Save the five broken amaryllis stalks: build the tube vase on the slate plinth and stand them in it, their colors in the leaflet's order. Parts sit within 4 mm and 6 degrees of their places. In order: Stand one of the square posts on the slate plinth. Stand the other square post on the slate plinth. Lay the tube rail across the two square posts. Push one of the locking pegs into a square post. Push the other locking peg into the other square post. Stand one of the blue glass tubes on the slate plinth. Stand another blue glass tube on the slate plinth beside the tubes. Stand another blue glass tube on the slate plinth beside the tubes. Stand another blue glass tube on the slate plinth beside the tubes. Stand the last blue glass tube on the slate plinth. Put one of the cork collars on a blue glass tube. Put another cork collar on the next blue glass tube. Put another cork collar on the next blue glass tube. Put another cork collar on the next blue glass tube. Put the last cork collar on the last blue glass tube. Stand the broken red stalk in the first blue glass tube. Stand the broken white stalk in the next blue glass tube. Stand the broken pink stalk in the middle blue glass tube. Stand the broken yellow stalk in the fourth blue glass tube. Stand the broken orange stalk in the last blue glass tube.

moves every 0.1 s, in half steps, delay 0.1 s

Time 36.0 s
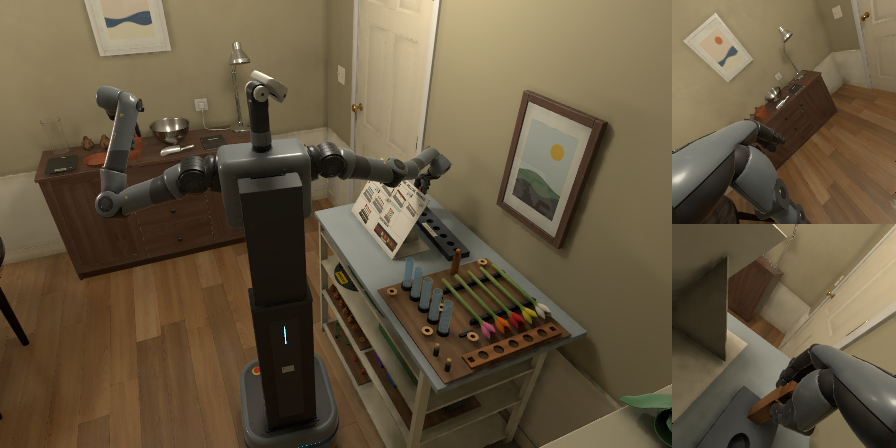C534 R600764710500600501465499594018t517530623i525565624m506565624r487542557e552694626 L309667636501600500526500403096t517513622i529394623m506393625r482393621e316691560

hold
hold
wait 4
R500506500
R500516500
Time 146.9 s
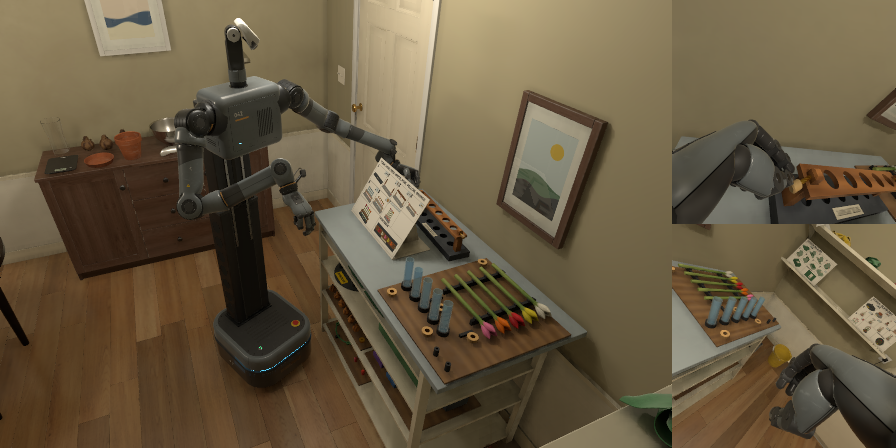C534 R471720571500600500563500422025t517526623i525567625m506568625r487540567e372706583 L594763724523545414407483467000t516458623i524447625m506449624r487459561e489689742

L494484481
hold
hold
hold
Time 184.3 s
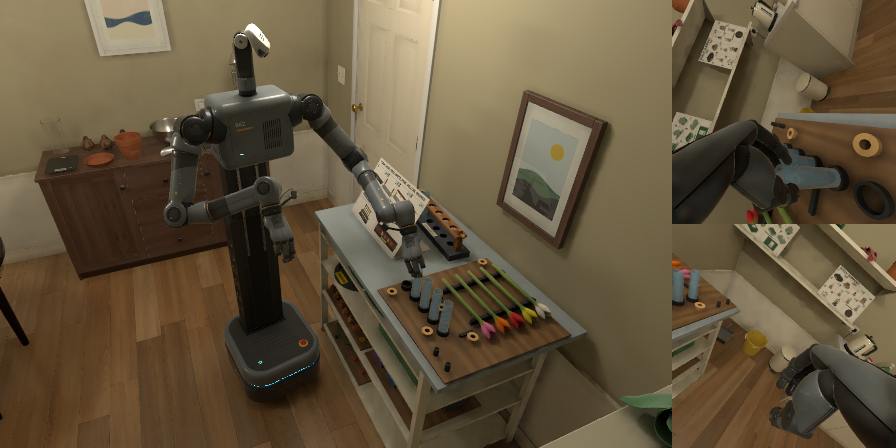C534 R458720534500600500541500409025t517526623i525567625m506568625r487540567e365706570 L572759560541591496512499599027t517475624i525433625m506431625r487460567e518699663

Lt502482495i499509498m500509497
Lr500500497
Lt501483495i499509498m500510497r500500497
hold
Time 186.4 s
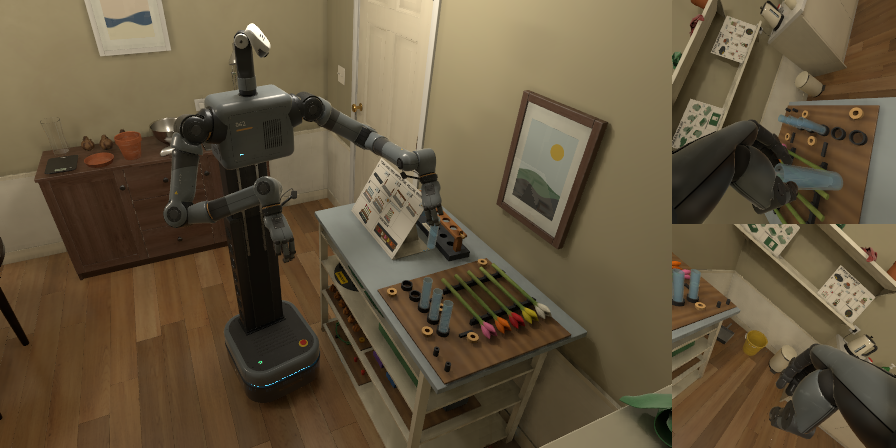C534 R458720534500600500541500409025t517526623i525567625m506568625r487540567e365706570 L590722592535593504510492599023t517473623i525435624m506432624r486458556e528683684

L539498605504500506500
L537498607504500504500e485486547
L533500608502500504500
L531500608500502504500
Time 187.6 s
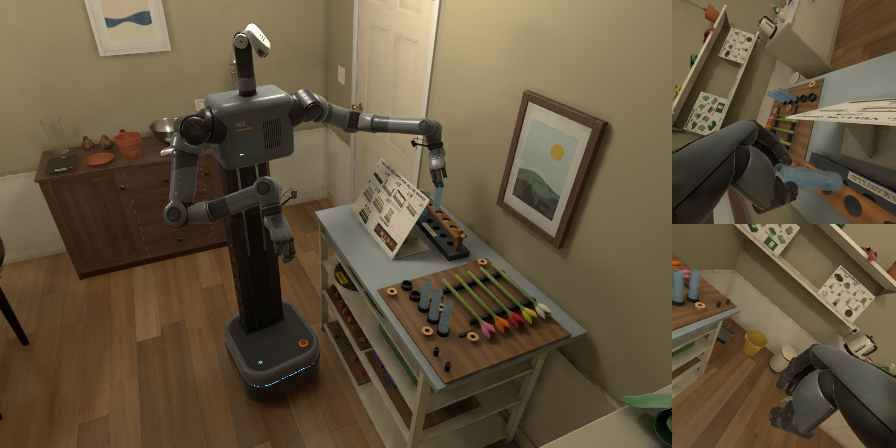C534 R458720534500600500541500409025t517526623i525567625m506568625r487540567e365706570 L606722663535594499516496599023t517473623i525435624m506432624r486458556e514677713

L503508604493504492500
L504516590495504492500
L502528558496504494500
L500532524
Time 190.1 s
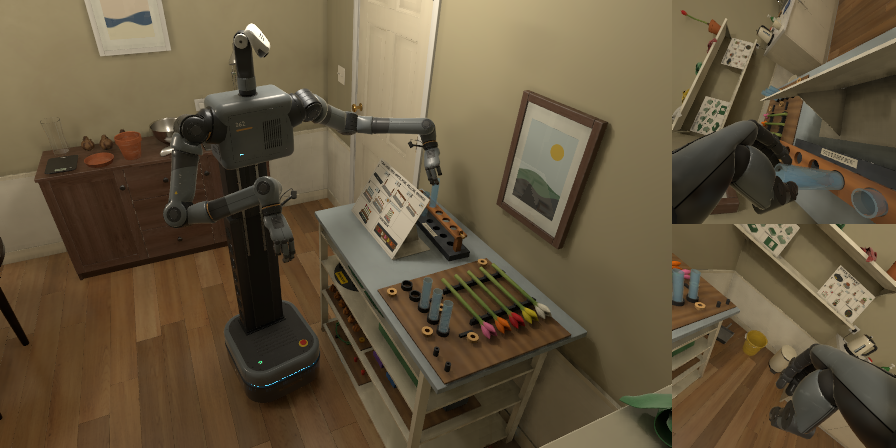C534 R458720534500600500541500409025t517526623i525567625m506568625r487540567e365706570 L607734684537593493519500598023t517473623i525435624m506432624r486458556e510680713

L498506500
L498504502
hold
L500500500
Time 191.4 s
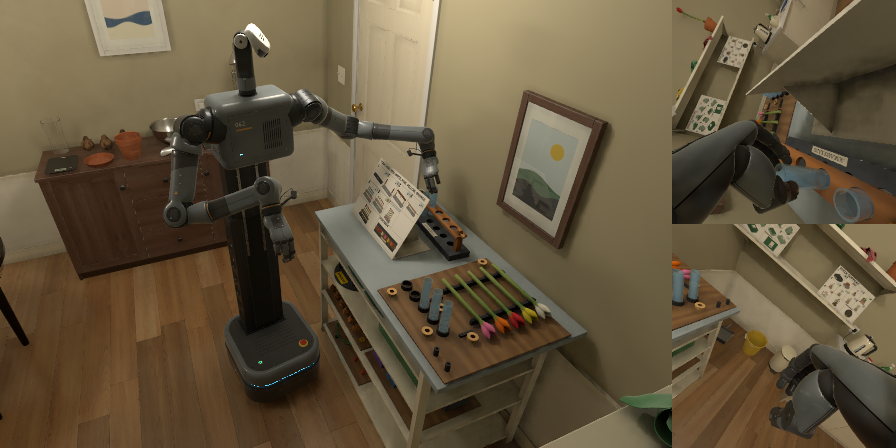C534 R458720534500600500541500409025t517526623i525567625m506568625r487540567e365706570 L607746684537593492519501598023t518472623i525434624m506432624r486458556e511683710

L500540500
L498532502t501483495
L498528502
L498526500
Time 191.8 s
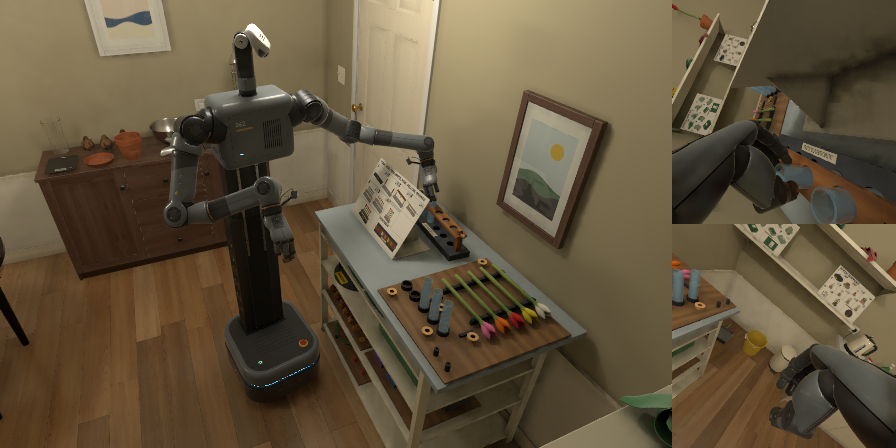C534 R458720534500600500541500409025t517526623i525567625m506568625r487540567e365706570 L607756685537593492519501598023t518472623i525434624m506432624r486458556e513686706

L500524500
L500516500
hold
hold
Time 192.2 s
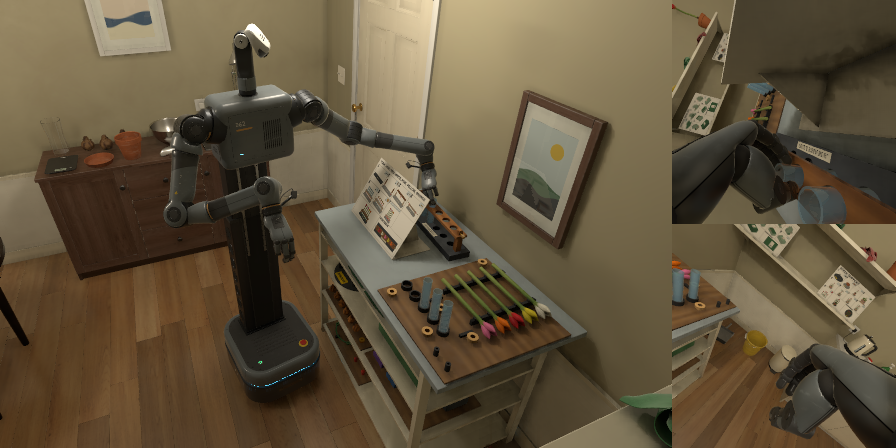C534 R458720534500600500541500409025t517526623i525567625m506568625r487540567e365706570 L607759684537593492519500598023t517472623i525434624m506432624r486458556e514687703

hold
hold
Lt500487497i500506499m500508498
Lt500496499i500502499m500503499
Lt500501500i500499500m500499500
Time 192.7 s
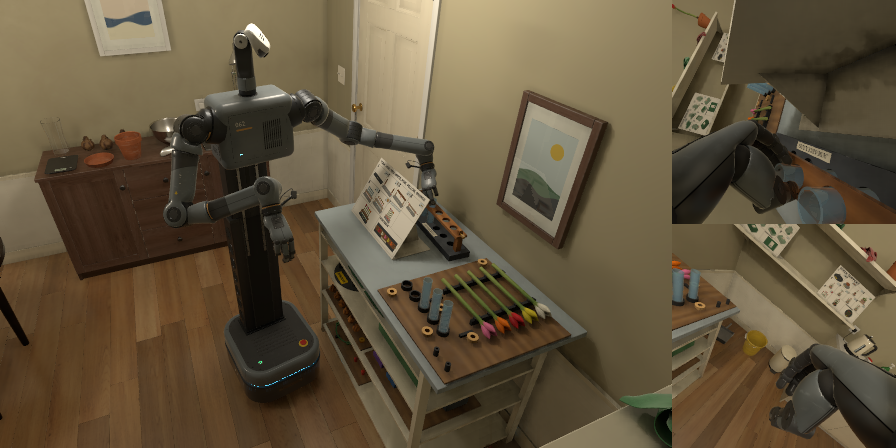C534 R458720534500600500541500409025t517526623i525567625m506568625r487540567e365706570 L607759684537593492519500598024t517473623i525434625m506432625r486458556e514687703

Lm500499500
Lt500501500i500498500m500498500
Lt500502500i500497500m500498500
Lt500506500i501493500m500494500r500501502
Lt500506500r500501505
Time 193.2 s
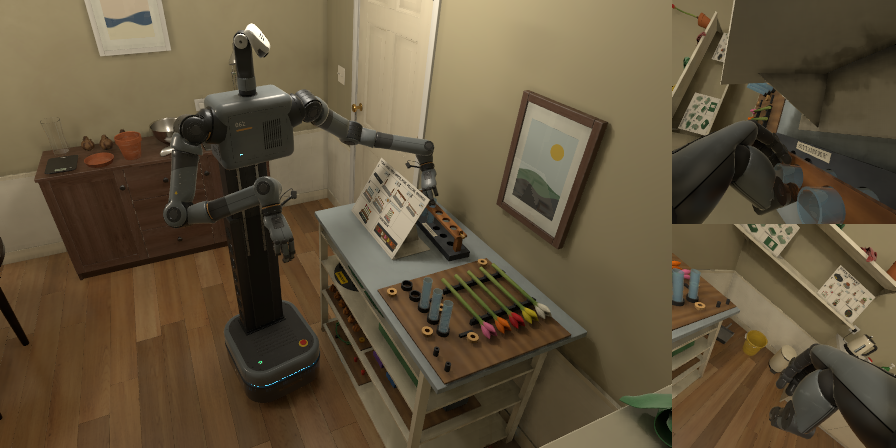C534 R458720534500600500541500409025t517526623i525567625m506568625r487540567e365706570 L606760685537593492519500598028t517475623i525432624m506429625r486458556e514687703

Lr500500506
Lm500501500r500501506
Lm500501500r500501505
Lr500501504
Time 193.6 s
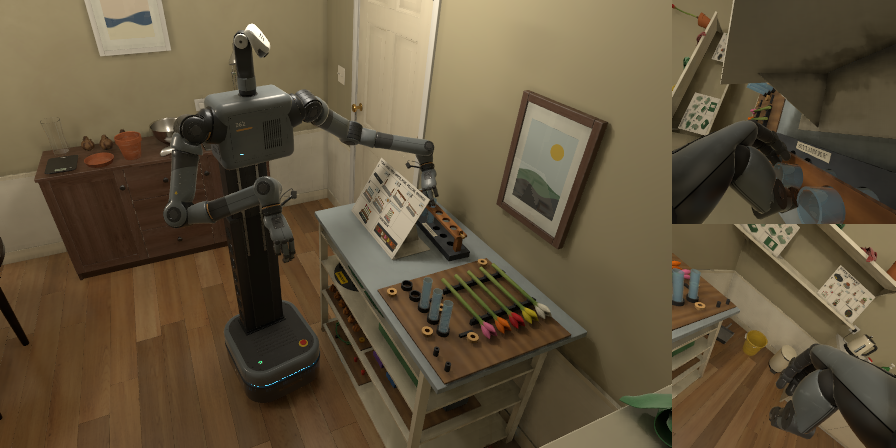C534 R458720534500600500541500409025t517526623i525567625m506568625r487540567e365706570 L606760684537593492519500598039t517480623i526426625m506424625r487458562e514687703

L500496500
L500480500
L500466500r500500501e491488521
L498462502
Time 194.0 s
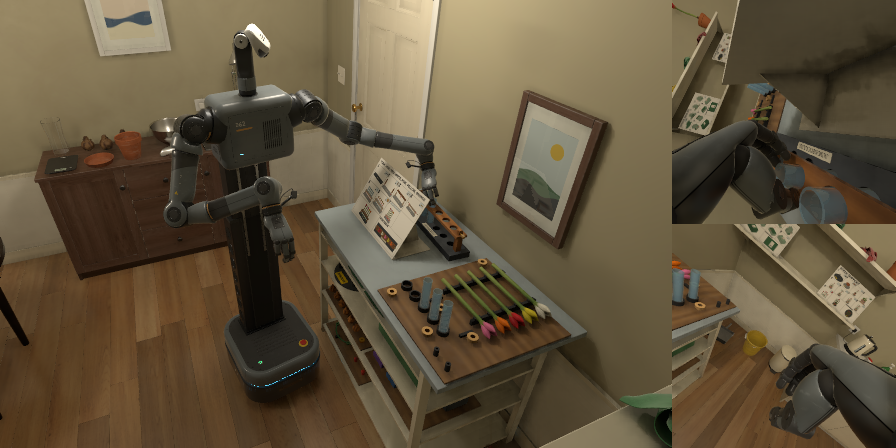C534 R458720534500600500541500409025t517526623i525567625m506568625r487540567e365706570 L607758684537593492519500598039t517481623i526426625m506425625r487459566e514686704

L498466502
L498480500
hold
hold
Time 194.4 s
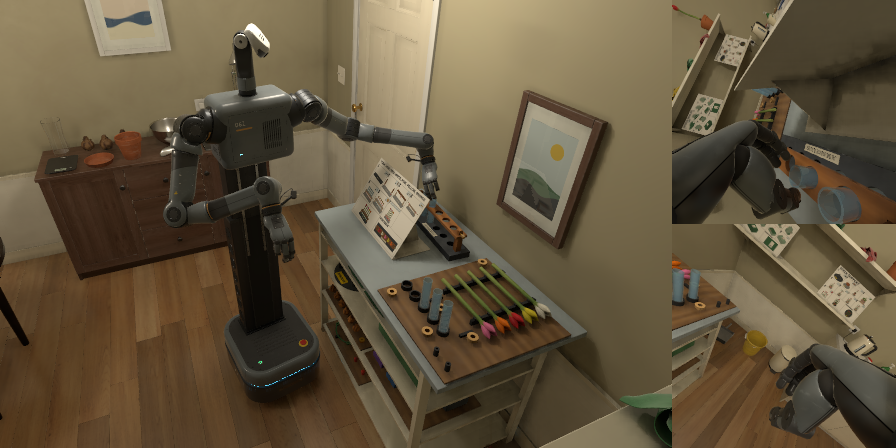C534 R458720534500600500541500409025t517526623i525567625m506568625r487540567e365706570 L606751685537593493519500598039t517481623i526426625m506425625r487460567e512684708

hold
L500476498t500502500i500498500m500498500
L498450496500498500500
L499426482498494502500
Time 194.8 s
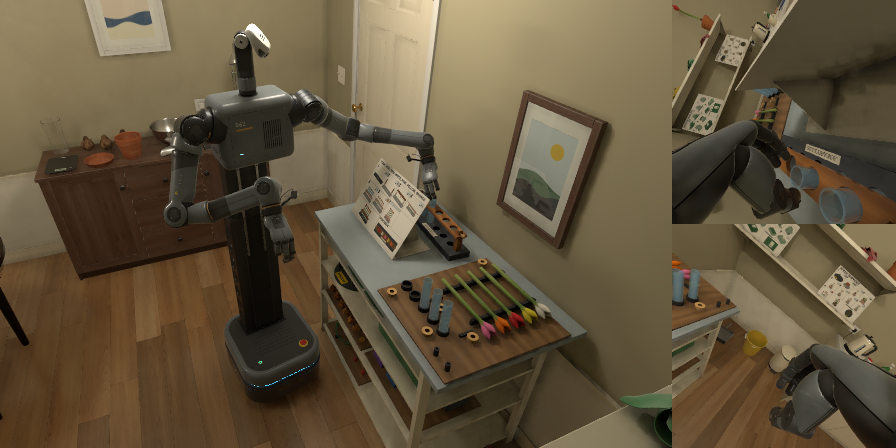C534 R458720534500600500541500409025t517526623i525567625m506568625r487540567e365706570 L607750684537593493519500598040t517481623i526425625m506425625r487460567e512684709

L498418462498490504500
L500430434498484504500
L502450410496478506500
L501474396495474508500e502504494
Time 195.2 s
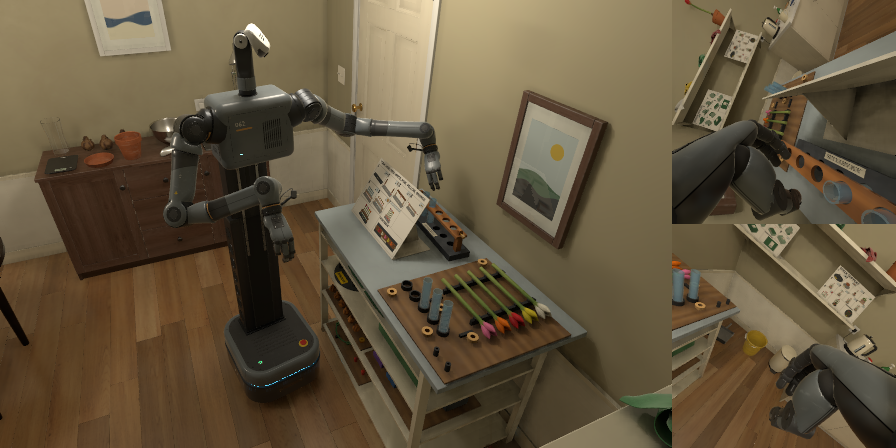C534 R458720534500600500541500409025t517526623i525567625m506568625r487540567e365706570 L607734677536593495511502599043t517482623i526424625m506423625r487460567e509682713

L501490392495472508500
L501498392495470508500
L501498392493470508500
L497498390493470508500
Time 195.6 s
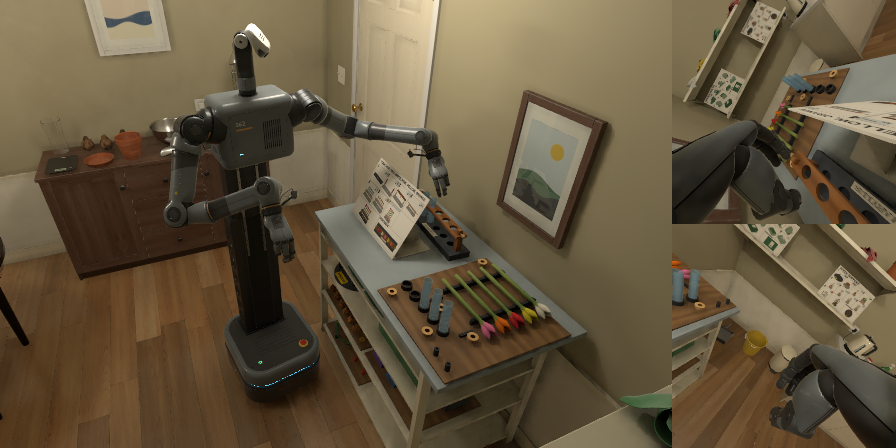C534 R458720534500600500541500409025t517526623i525567625m506568625r487540567e365706570 L607730654530595499490504599043t517482623i526424625m506423625r487460567e511683710

L495500389495470508500
L493500391495470508500
L489498391495472508500
L485500393495472508500
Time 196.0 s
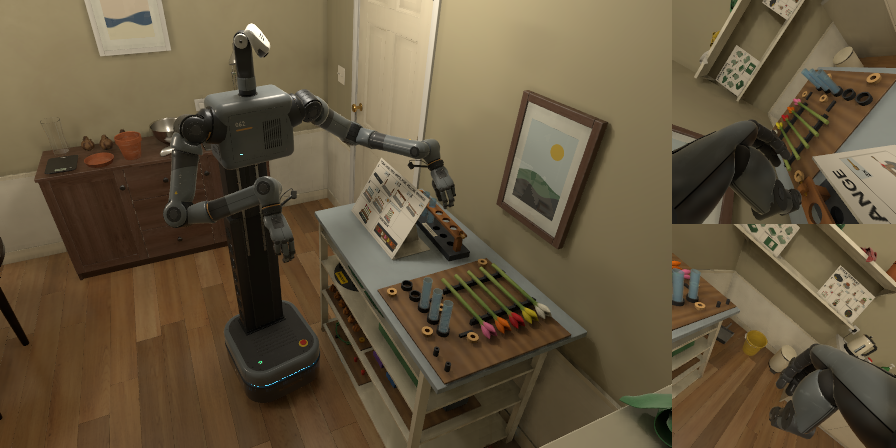C534 R458720534500600500541500409025t517526623i525567625m506568625r487540567e365706570 L606730630524597502468506594043t517482623i526424625m506423625r487460567e515687701

L483500393496470506500
L479498394494470506500
L475498396493470508500
L471500396495470508500
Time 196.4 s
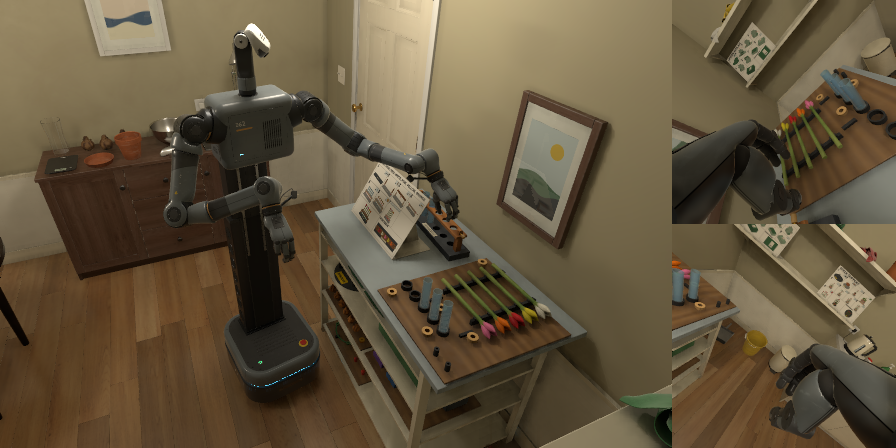C534 R458720534500600500541500409025t517526623i525567625m506568625r487540567e365706570 L603730607518598503448507585043t517482623i526424625m506423625r487460567e518694687

L467498398495470508500
L464498400495470508500
L460500399495472508500
L458500401495472508500
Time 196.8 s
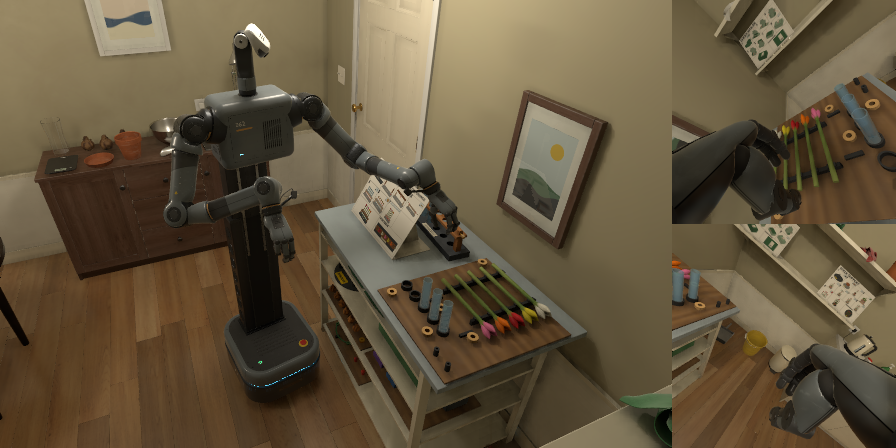C534 R458720534500600500541500409025t517526623i525567625m506568625r487540567e365706570 L596730585511599503429506570043t517482623i526424625m506423625r487460567e518699669

L458498403495470508500
L458500401495470508500
L458504401496472506500
L460518407496474506500
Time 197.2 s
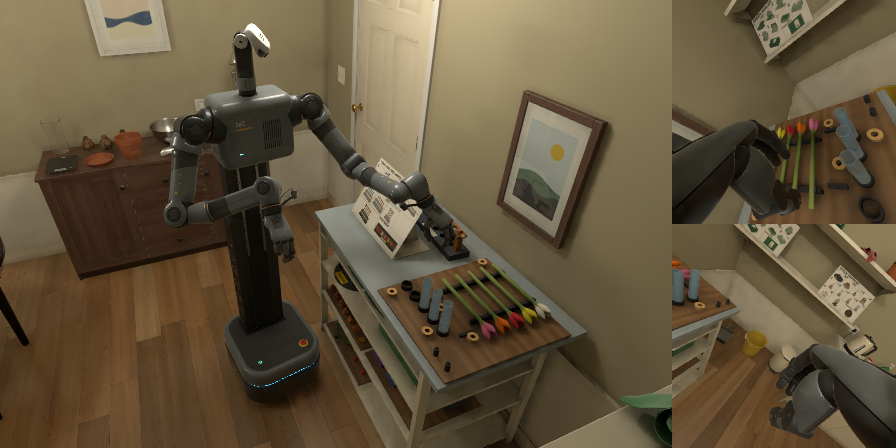C534 R458720534500600500541500409025t517526623i525567625m506568625r487540567e365706570 L587730563504600502415503553043t517482623i526424625m506423625r487460567e515699649

L465534418496476506500
L479560449498484504500
L493576482
L500570502
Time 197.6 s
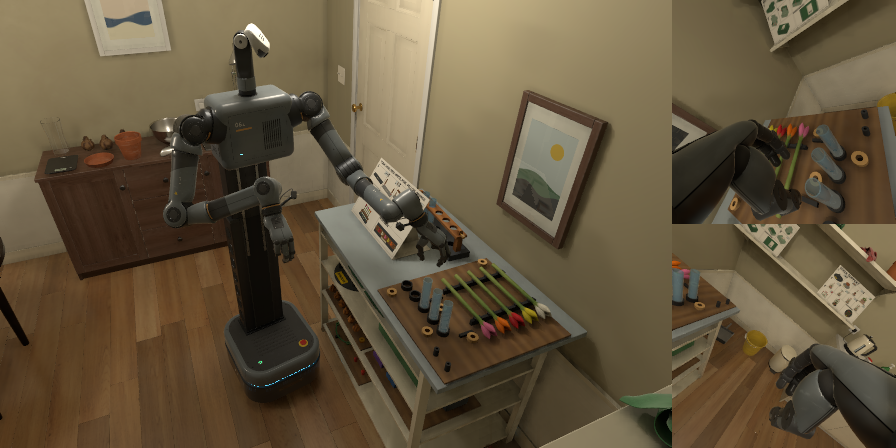C534 R458720534500600500541500409025t517526623i525567625m506568625r487540567e365706570 L579738546500600500407500538043t517482623i526424625m506423625r487460567e511697633

L502548506
L502524504
hold
hold
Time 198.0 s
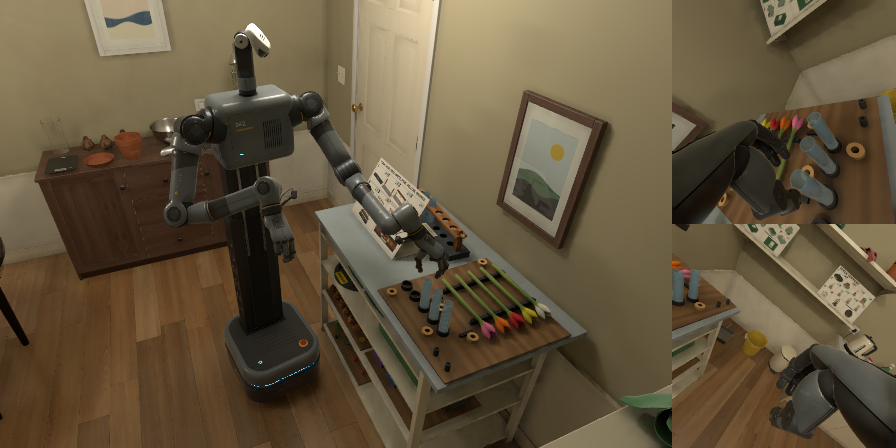C534 R458720534500600500541500409025t517526623i525567625m506568625r487540567e365706570 L579749546500600500407500538043t517482623i526424625m506423625r487460567e510697632

L500500500
hold
hold
hold
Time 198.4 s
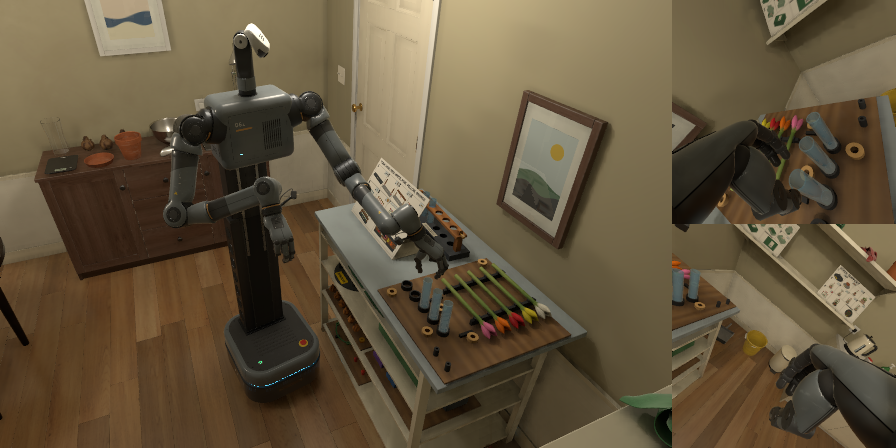C534 R458720534500600500541500409025t517526623i525567625m506568625r487540567e365706570 L579749546500600500407500538043t517482623i526424625m506423625r487460567e510697632

hold
hold
L498522500502500502500
L500542498502500504500
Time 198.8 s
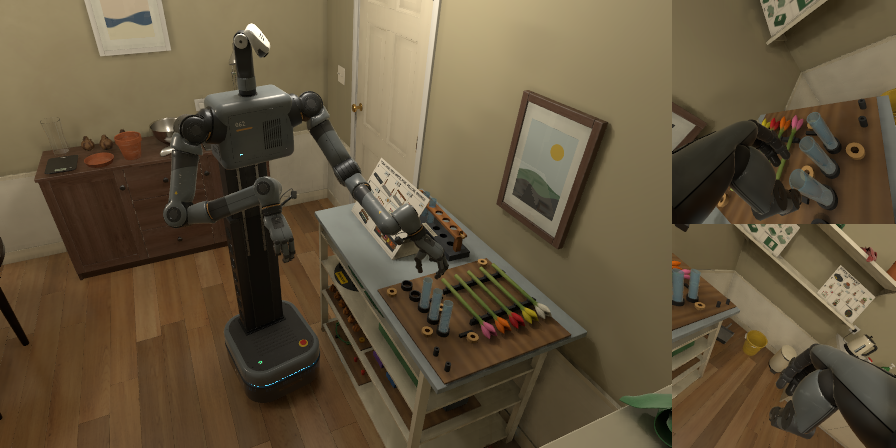C534 R458720534500600500541500409025t517526623i525567625m506568625r487540567e365706570 L579749546500600500407500538043t517482623i526424625m506423625r487460567e510697632

L500548498
L500540498
L498524500
hold
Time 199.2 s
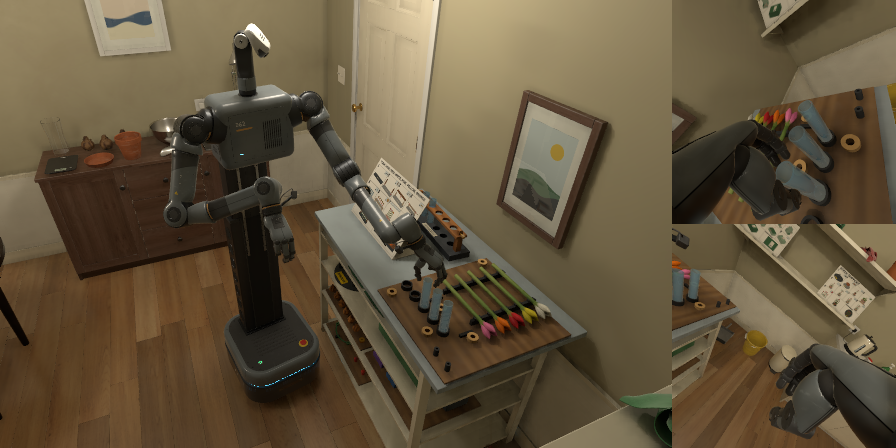C534 R458720534500600500541500409025t517526623i525567625m506568625r487540567e365706570 L579759546498600501407498538043t517482623i526424625m506423625r487460567e509696629

hold
hold
Lt500497500i500502500m500503500
Lt500492500i499508500m500509500
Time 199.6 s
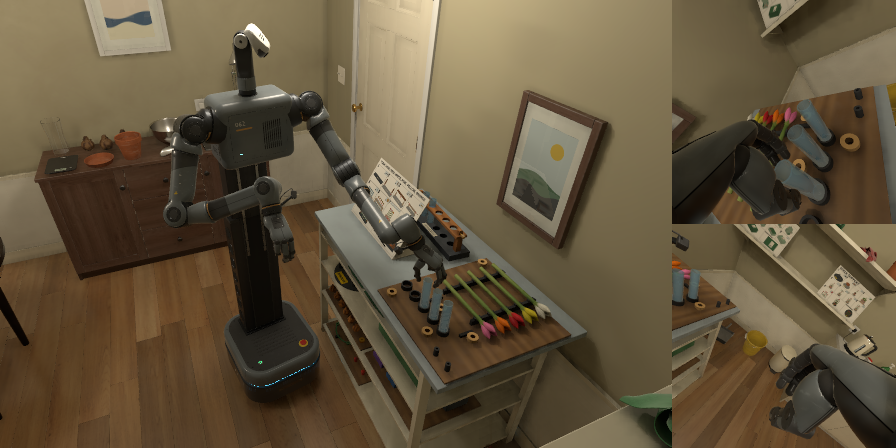C534 R458720534500600500541500409025t517526623i525567625m506568625r487540567e365706570 L579759546498600501407498538043t517482623i526424625m506423625r487460567e509696629

Lt500488500i499512500m500512500
Lt500495500i499506500m500505500
Lt501496500m500502499r500500499
Lt501489497i500504498m500504497r500500497
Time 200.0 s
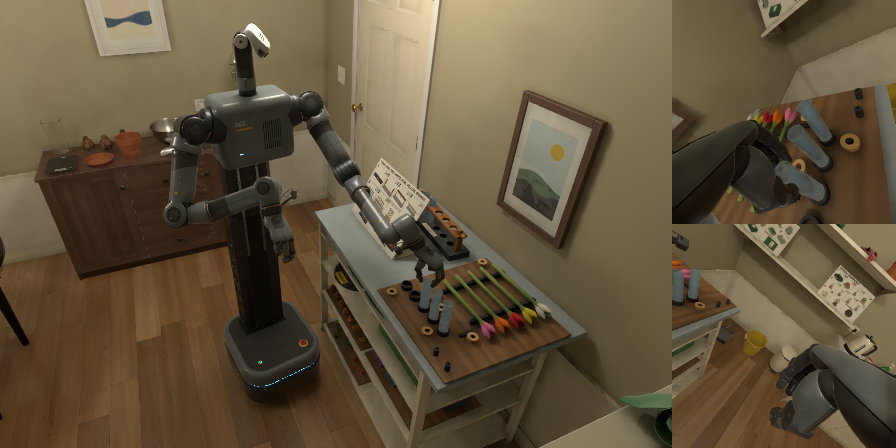C534 R458720534500600500541500409025t517526623i525567625m506568625r487540567e365706570 L579759546498600501407498538027t517475624i525432625m506432625r487460567e509696629

Lt502482495i499508498m500508497
Li499508498r500500497
Lt501483496i499510498m500508498r500500497
Lm500509497r500500497
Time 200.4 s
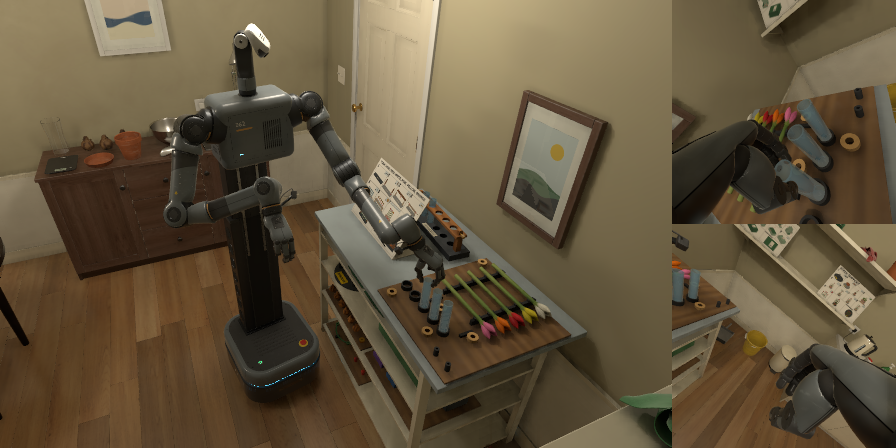C534 R458720534500600500541500409025t517526623i525567625m506568625r487540567e365706570 L579759546498600501407498538024t517472623i525432624m506433624r487459563e509696629

Lt501483495r500500497
Lt502483495r500500497
hold
L500496500r500499497
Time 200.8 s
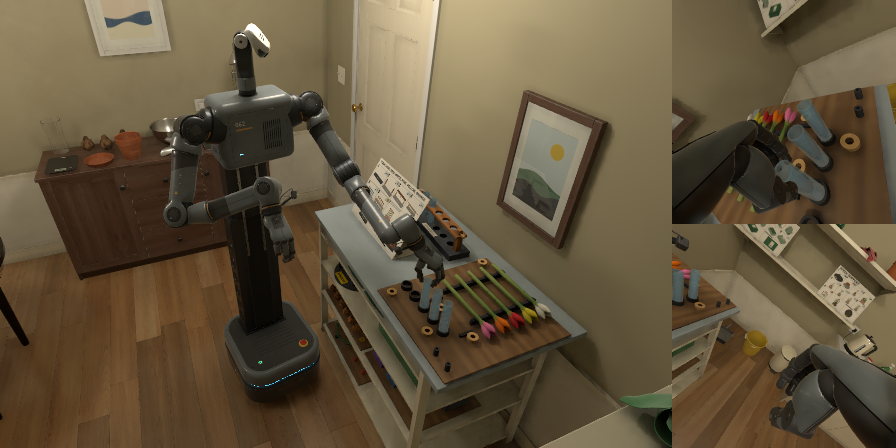C534 R458720534500600500541500409025t517526623i525567625m506568625r487540567e365706570 L579759546498600501407498538024t516472623i525432625m506433624r487459560e509696629

L500476500
L500452502
L500424500r500499499
L498406500
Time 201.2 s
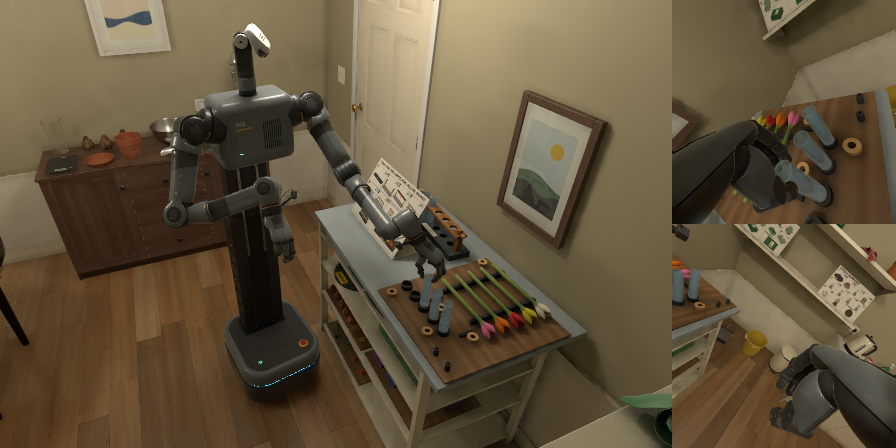C534 R458720534500600500541500409025t517526623i525567625m506568625r487540567e365706570 L579752546498600501407498538024t516472623i525432625m506433624r487458557e509697631

L500394504
L503394512502500502500
L514408537503502508500
L524428566505506512500e530494536
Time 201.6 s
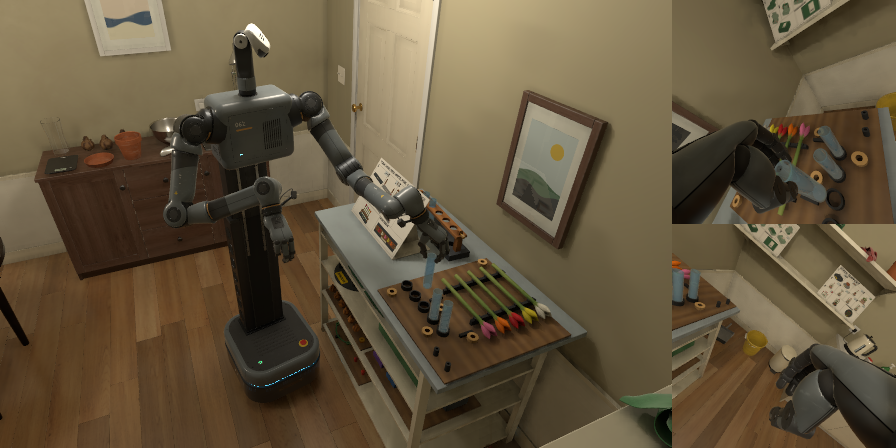C534 R458720534500600500541500409025t517526623i525567625m506568625r487540567e365706570 L580730547497600501408497538024t516472623i525432625m506433624r486458557e511696632

L534458590505508514500
L539480603505510516500
L539494607505510518500
L537498607505508516500
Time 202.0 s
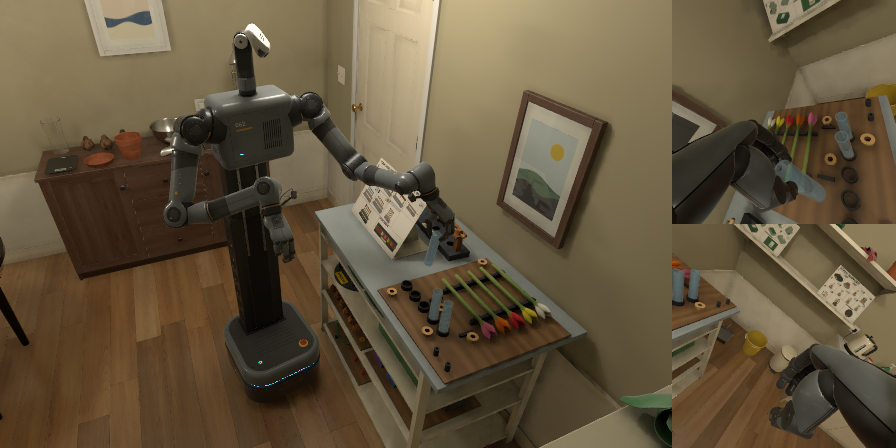C534 R458720534500600500541500409025t517526623i525567625m506568625r487540567e365706570 L587722567487599504411486543024t516472623i525432625m506433624r486458557e517696642

L533500604503508514500
L531500604501510512500
L531498608499510510500
L529498608499510508500
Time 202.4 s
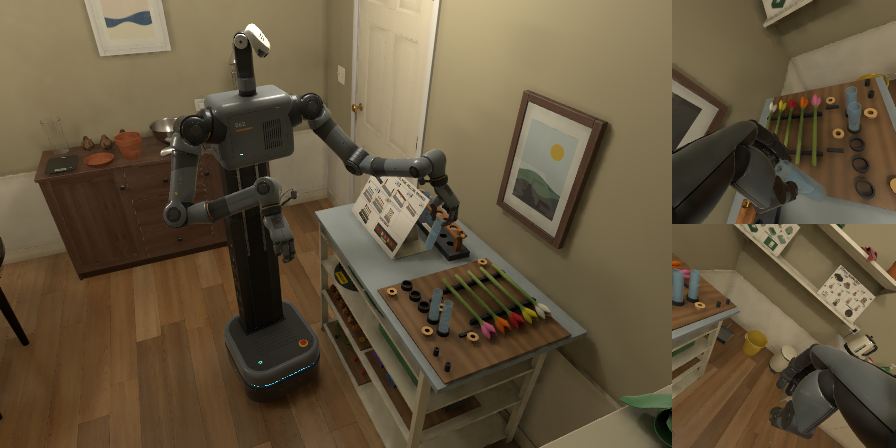C534 R458720534500600500541500409025t517526623i525567625m506568625r487540567e365706570 L593723590477597507416477549024t516472623i525432625m506433624r486458557e520697654

L527500608498512506500
L527500608498512504500
L527500608496512502500
L525498608496512500500
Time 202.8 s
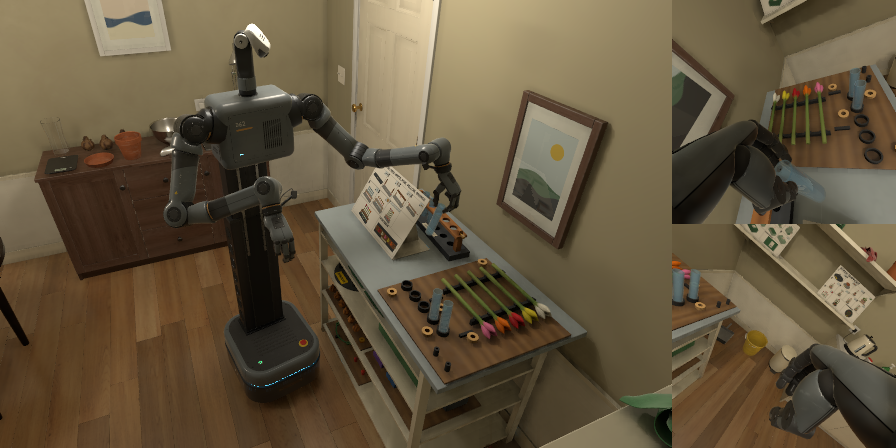C534 R458720534500600500541500409025t517526623i525567625m506568625r487540567e365706570 L599722614474596507421475557024t516472623i525432625m506433624r486458557e521696667

L523498608494514498500
L523498608494514496500
L525500610495516492500
L525500610495518488500
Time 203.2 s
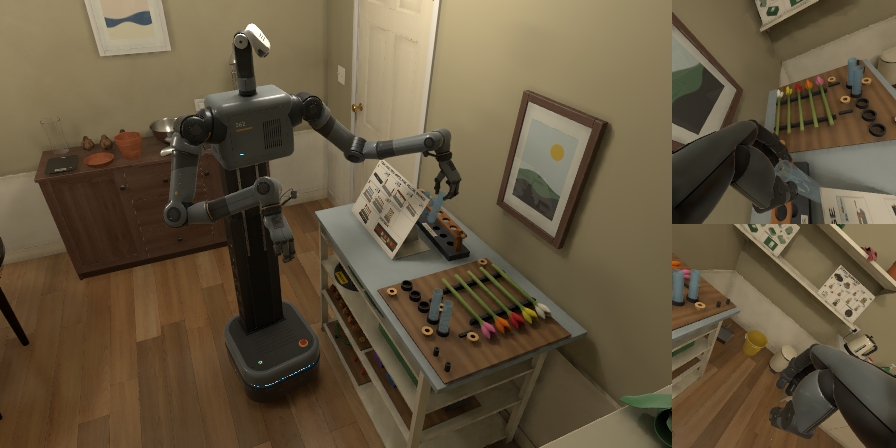C534 R458720534500600500541500409025t517526623i525567625m506568625r487540567e365706570 L605722637477597505427480566024t516472623i525432625m506433624r486458557e519695679

L523500608493520484500
L523500604493522480500
L522506598493524478500
L519514583495522480500i499510497m500508498r500499500
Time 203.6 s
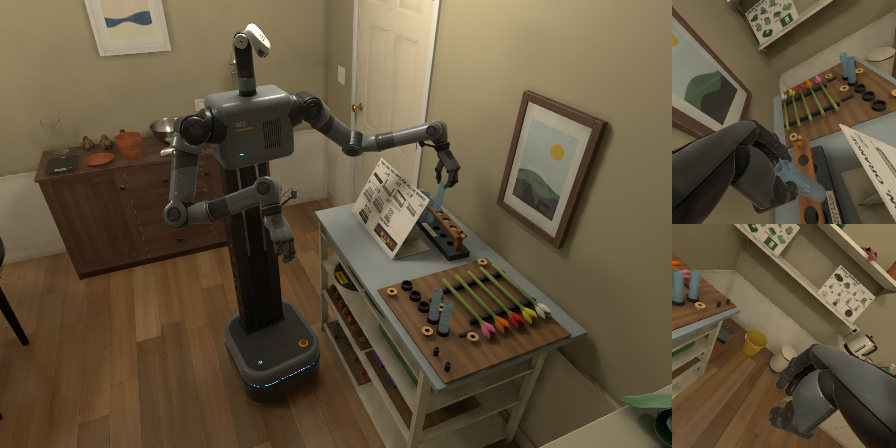C534 R458720534500600500541500409025t517526623i525567625m506568625r487540567e365706570 L610723660492600502437493577024t516472623i525432625m506433624r486458557e517693690

L511526553497512488500
L505532522498506494500
L502522504500502498500
L500508500
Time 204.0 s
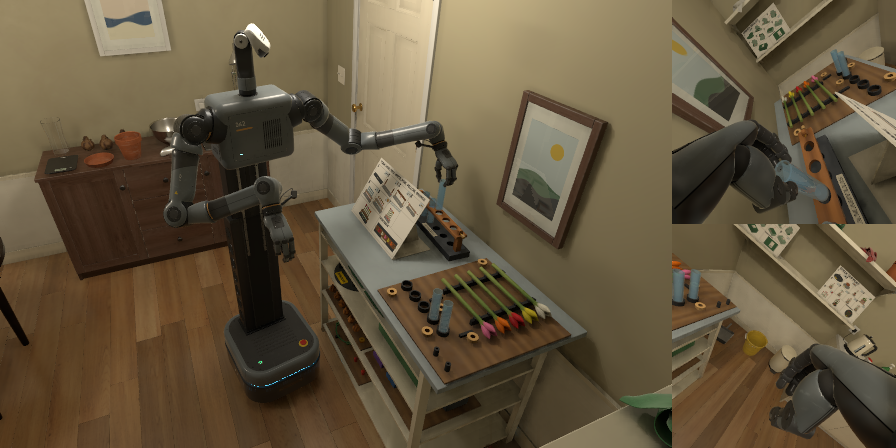C534 R458720534500600500541500409025t517526623i525567625m506568625r487540567e365706570 L613728670500600500444500583024t516472623i525432624m506433625r486457557e515693694

hold
hold
hold
hold
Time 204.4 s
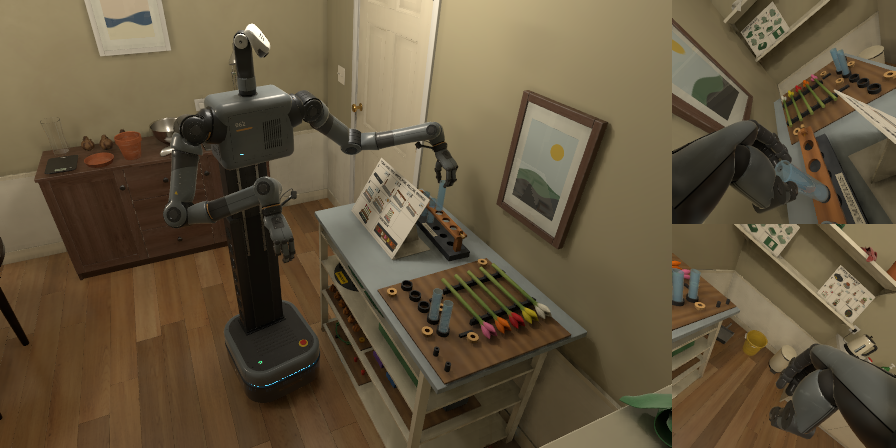C534 R458720534500600500541500409025t517526623i525567625m506568625r487540567e365706570 L613729670500600500444500583024t516472623i525432624m506433625r486457557e515693694

hold
hold
hold
L500510496502500498500
L502520494
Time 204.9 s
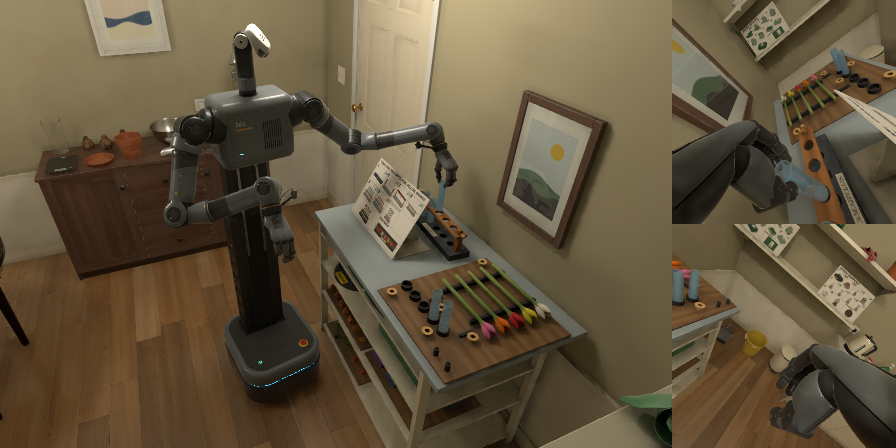C534 R458720534500600500541500409025t517526623i525567625m506568625r487540567e365706570 L613729670500600500444500583024t516472623i525432624m506433625r486457557e515693694

L502518494502500498500
L502510498
L500506500
L500506500
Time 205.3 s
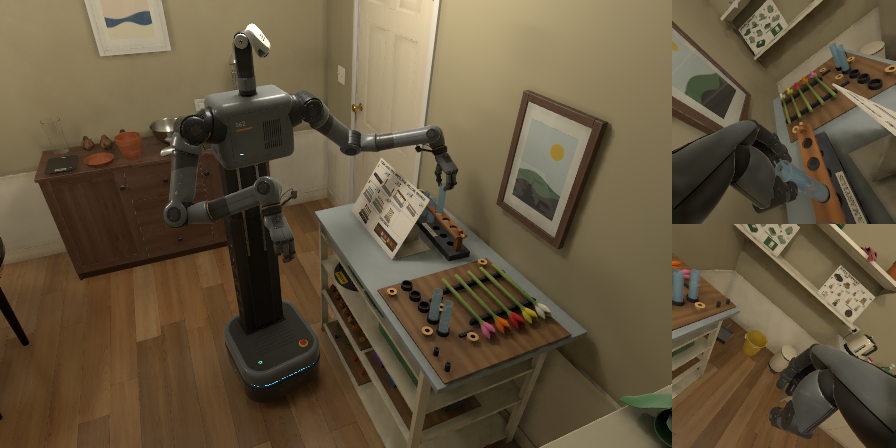C534 R458720534500600500541500409025t517526623i525567625m506568625r487540567e365706570 L613732669501600502444499583024t516472623i525432624m506433625r486457557e514694693

L500506500
L500506500
L498506500
L498508500
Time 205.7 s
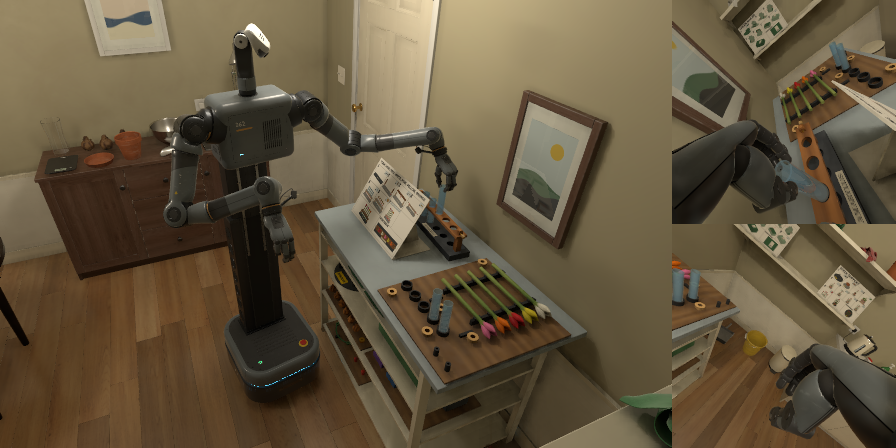C534 R458720534500600500541500409025t517526623i525567625m506568625r487540567e365706570 L613734669501600502444499583024t516472623i525432624m506433625r486457557e514694693

hold
hold
hold
hold
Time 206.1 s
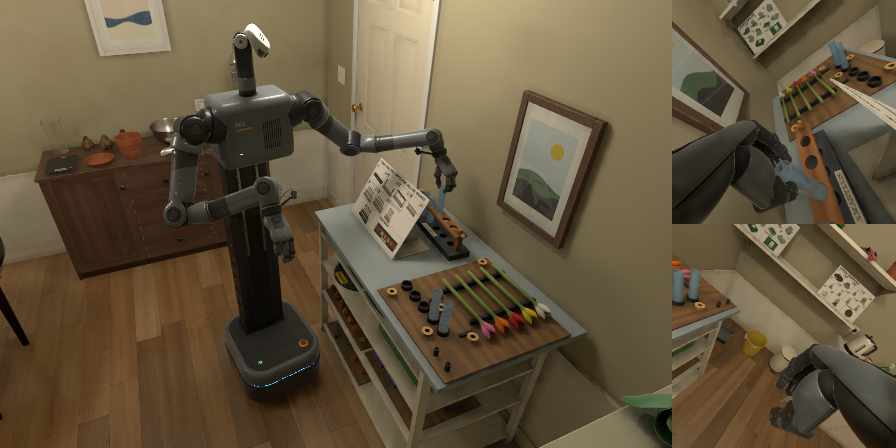C534 R458720534500600500541500409025t517526623i525567625m506568625r487540567e365706570 L613735669501600502444499583024t516472623i525432624m506433625r486457557e514694693

hold
hold
hold
L500498498
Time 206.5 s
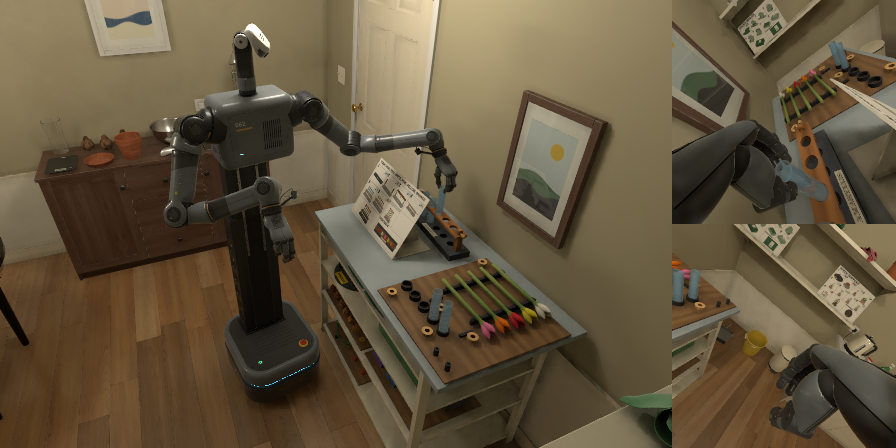C534 R458720534500600500541500409025t517526623i525567625m506568625r487540567e365706570 L613735669501600502444499583024t516472623i525432624m506433625r486457557e514694693

hold
hold
hold
L498524500
L498550502
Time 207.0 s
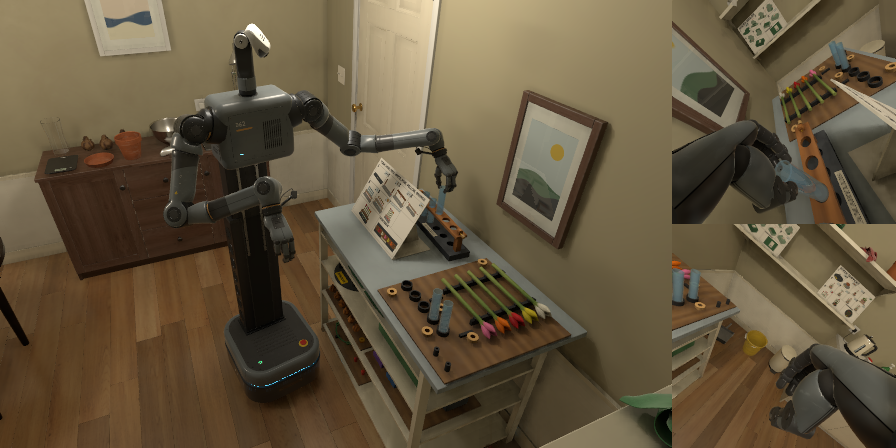C534 R458720534500600500541500409025t517526623i525567625m506568625r487540567e365706570 L613735669501600502444499583024t516472623i525432624m506433625r486457557e514694693

L498568502
L500570500
L500558500
L498542500
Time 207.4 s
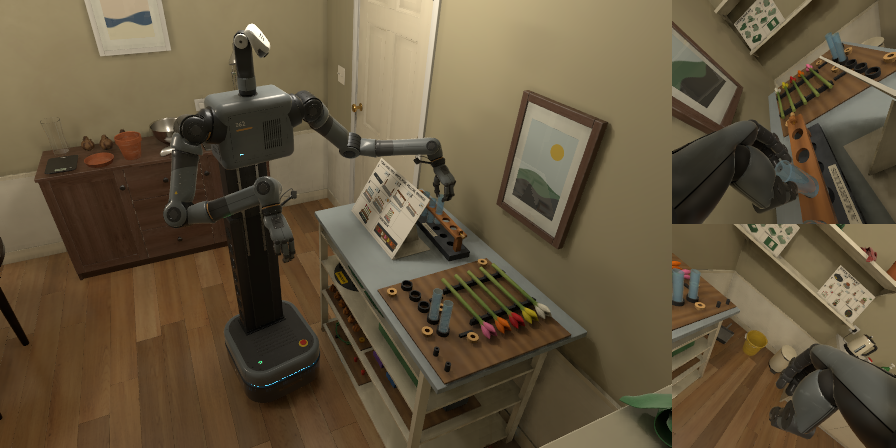C534 R458720534500600500541500409025t517526623i525567625m506568625r487540567e365706570 L613748669501600502444499583024t516472623i525432624m506433625r486457557e514696690

L498532500
L498528502
L498526502
L498530502
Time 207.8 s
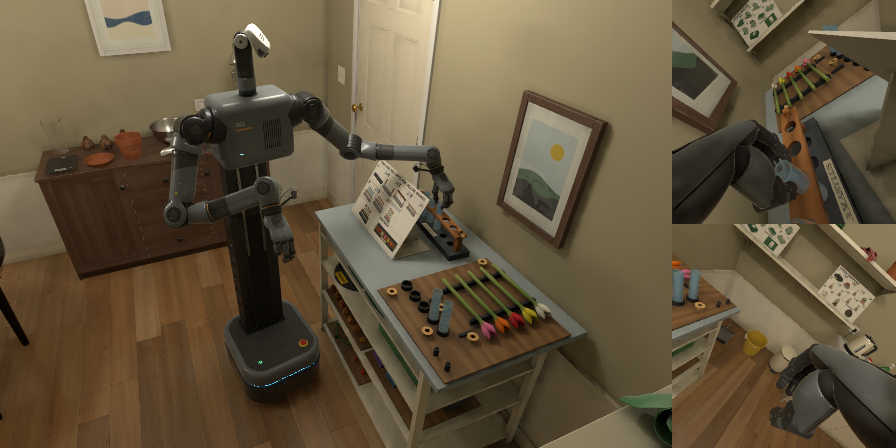C534 R458720534500600500541500409025t517526623i525567625m506568625r487540567e365706570 L613755669501600502444499583023t516472623i525432624m506433625r486457557e514696689

L498532502
L502524502
Lt503482495i499509498m500507498
hold
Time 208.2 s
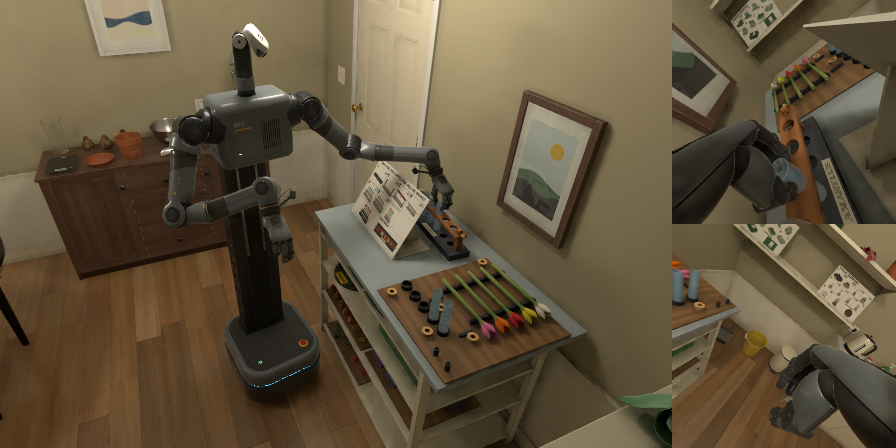C534 R457720534500600500541500409025t517526623i525567625m506568625r487540567e365706570 L613757669502600501444500583023t516473623i525433624m506434624r486457557e514696688

hold
L500510502
L500504502
L502498502
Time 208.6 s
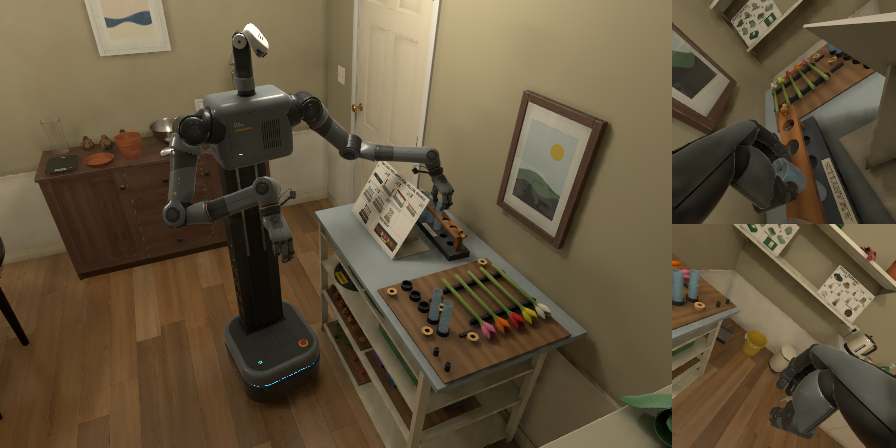C534 R457720534500600500541500409025t517526623i525567625m506568625r487540567e365706570 L612757669502600502444500583023t517473623i525433624m506434624r486457557e514696688

L500494502
L498494502
hold
hold
